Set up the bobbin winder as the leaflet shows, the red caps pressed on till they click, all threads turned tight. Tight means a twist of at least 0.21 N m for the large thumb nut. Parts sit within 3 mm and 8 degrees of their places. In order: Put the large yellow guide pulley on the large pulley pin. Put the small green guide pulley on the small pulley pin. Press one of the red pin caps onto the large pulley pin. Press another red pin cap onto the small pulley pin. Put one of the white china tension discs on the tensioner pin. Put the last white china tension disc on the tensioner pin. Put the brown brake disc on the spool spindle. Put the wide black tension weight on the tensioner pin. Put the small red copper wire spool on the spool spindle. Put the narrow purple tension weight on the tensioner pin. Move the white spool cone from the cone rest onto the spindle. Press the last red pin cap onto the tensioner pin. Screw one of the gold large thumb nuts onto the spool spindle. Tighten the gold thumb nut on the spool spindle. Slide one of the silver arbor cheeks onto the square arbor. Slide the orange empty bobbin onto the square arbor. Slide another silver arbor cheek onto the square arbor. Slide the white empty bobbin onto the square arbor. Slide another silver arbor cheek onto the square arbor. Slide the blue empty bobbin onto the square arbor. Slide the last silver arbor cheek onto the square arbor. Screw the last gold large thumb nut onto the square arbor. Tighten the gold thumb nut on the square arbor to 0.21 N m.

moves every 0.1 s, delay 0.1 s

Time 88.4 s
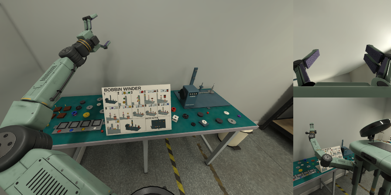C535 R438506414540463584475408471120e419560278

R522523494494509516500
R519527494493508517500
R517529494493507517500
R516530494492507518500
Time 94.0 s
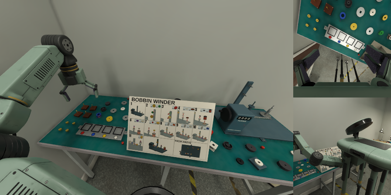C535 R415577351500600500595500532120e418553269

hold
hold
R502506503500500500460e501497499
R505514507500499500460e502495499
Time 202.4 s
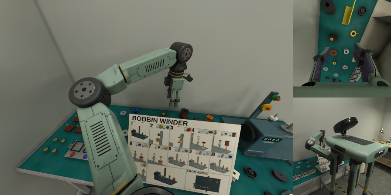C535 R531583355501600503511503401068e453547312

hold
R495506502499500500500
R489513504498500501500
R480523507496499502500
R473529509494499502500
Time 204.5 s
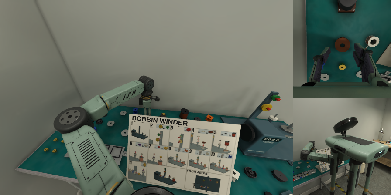C535 R497627370500600500514500401068e434572305

R500519499
R500520499
R500516500
R500511500
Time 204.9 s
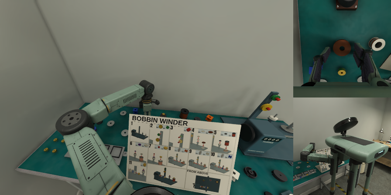C535 R497634370500600500514500401068e434575305

R500505500
R500502500
hold
R500500500500500501478
hold
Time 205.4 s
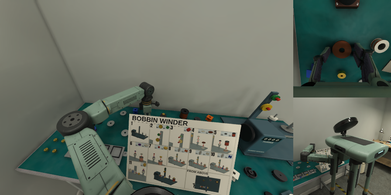C535 R497636370500600500514500401068e434576305

hold
hold
hold
hold
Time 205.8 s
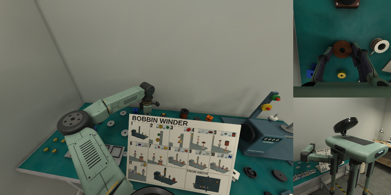C535 R497636370499600500514500401054e434576305

hold
hold
R500500500500500500490
hold
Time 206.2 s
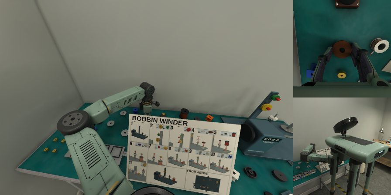C535 R497636370499600500514500401053e434576305

hold
hold
hold
R500491500
R500481500
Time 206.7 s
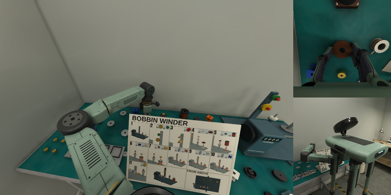C535 R497636370499600500514500401053e434576305

R500467500
R502458499
R505450498
R509450495500500500500
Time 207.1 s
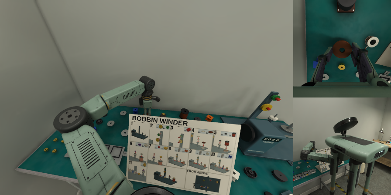C535 R497621369500600500514500401053e435568305

R514449492
R517450490
R519451489
R519453489
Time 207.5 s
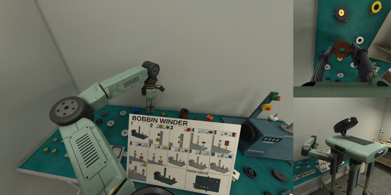C535 R503600366500600500514500401053e440557306

R518454490
R516458491
R512469493
R509479495
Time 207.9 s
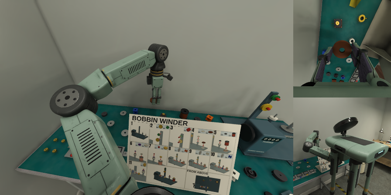C535 R510584362500600500514500401053e444549306

R504491498
hold
hold
hold
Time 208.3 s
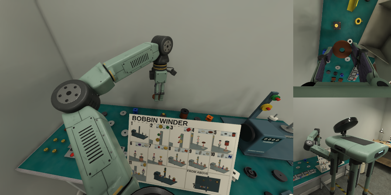C535 R512578361500600500514500401053e446546306

B500498500
R500500500 B500496500
B499493500
B499491500
B499488500
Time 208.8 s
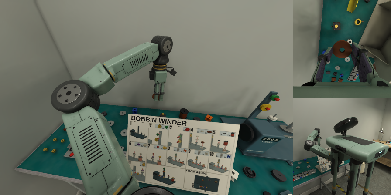C535 R512578361500600500514500401053e446546306

B499485500
B498481500
B498479500
B498477500
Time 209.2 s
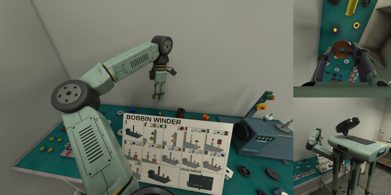C535 R512578361500600500514500401053e448546306

B498475500
B497472500
B497469500
B497468500
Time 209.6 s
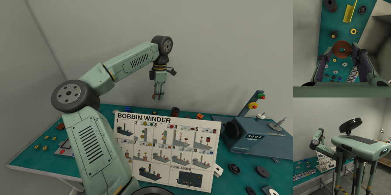C535 R512578361500600500514500401053e447546306

B497466500
B496463500
B496461500
B496460499
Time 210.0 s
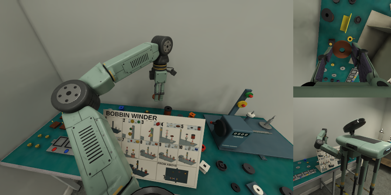C535 R512578361500600500514500401053e448546306

B496459499
B496457500
B496455500
B496455500
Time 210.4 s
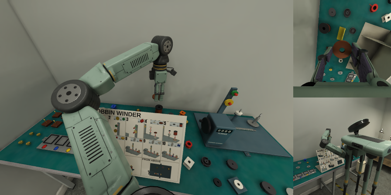C535 R512578361500600500514500401053e449546306

B496454500
B496453500
B496453500
B496453500
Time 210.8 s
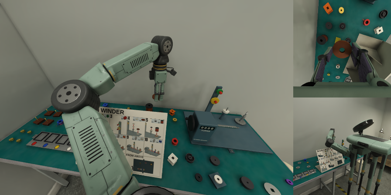C535 R512578361500600500514500401053e449546306

B495453500
B495451500
B495451500
B496451500
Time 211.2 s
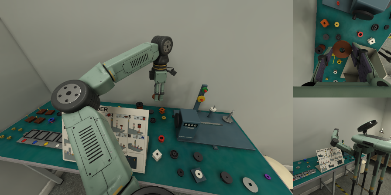C535 R512578361500600500514500401053e446546306

B496452499
B496453499
B495454500
B495455500
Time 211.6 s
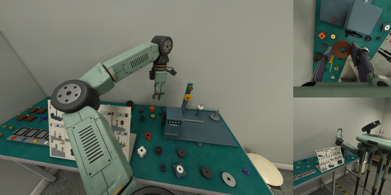C535 R512578361500600500514500401053e448546306

B496456500
B496458500
B496459500
B496461500
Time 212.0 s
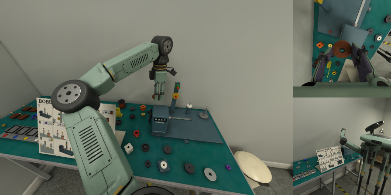C535 R512578361500600500514500401053e446546306

B497462500
B497464500
B497466500
B497468500
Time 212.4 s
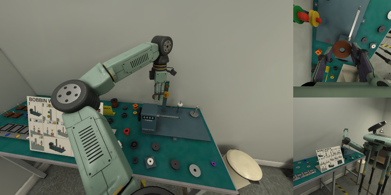C535 R512578361500600500514500401053e446546306

B497470500
B498472500
B498475500
B498477500
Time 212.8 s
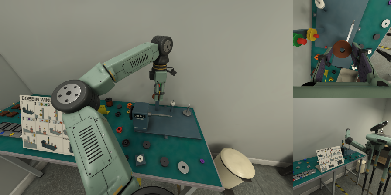C535 R512578361500600500514500401053e448546306

B498480500
B498483500
B498486500
B499489500
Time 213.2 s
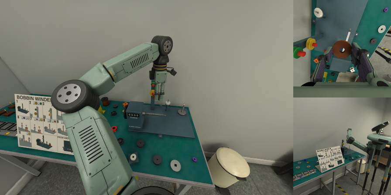C535 R512578361500600500514500401053e446546306

B500491500
B500494500
hold
hold
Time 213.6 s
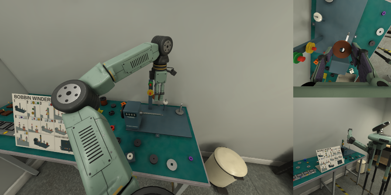C535 R512578361500600500514500401053e446546306

hold
hold
hold
hold
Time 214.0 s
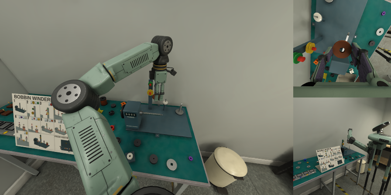C535 R512578361500600500514500401053e446546306

R501500501
R508502504
R517505508
R530509514
R540512520
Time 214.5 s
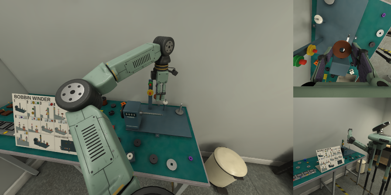C535 R517580363500600500514500401053e452547311

R546515523
R548516525501501500500
R549517526
R547518526
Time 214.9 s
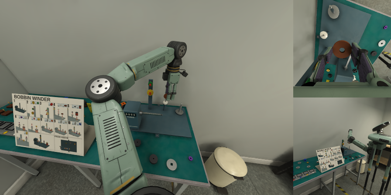C535 R533585371499600499513499401053e464548319

R544519525
R539518524
R530515519
R520510512
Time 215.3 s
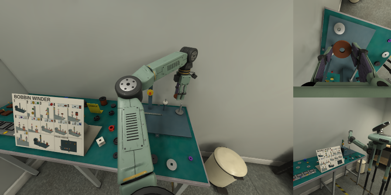C535 R553593383499600499513499401053e487553327

R509505506
hold
hold
hold
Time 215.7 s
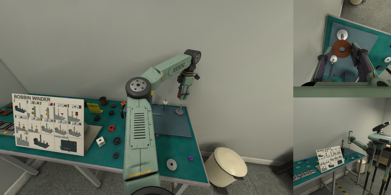C535 R556595385499600500513500401053e489554328

R505507501500500498500
R509516501500500497500
R510524501500500497500
R508524500500500498500
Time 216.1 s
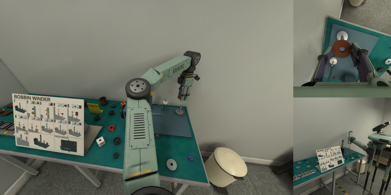C535 R558598385501600500513500401053e489556329

R504520500
R501513500500500499500
R500510500
R500509500
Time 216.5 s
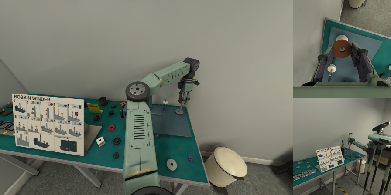C535 R560606385503600500513500401053e488560330

R500509501
R500508501
R500508500
R500508499
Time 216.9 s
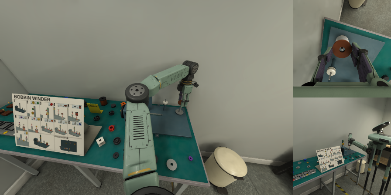C535 R560610385504600500513500401053e488562330

R499508500
R500508500
R500508500
R500508500
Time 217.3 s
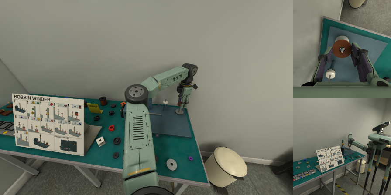C535 R560613385504600500513500401053e487563330

R500508500
R500509500
R500514500
R500518500
